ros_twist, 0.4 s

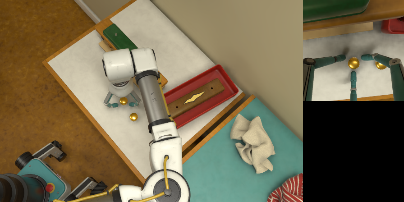R 537 -136 12, 0 0 -100, -73 -69 0, 45, tips 0 -29 200, 25 14 199, -25 15 199. Camera 314 -411 1018, 27 18 -94, 64 -76 3

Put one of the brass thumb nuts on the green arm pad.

twist: {linear: {x: 0.000, y: 0.000, z: 0.000}, angular: {x: 0.00, y: 0.00, z: 0.00}}
gripper: {position: 0.023}
thumb: {thumb_x: 0.000, thumb_y: 0.032, thumb_z: -0.001}
index: {index_x: -0.027, index_y: -0.016, index_z: 0.000}
middle: {middle_x: 0.026, middle_y: -0.016, middle_z: 0.000}
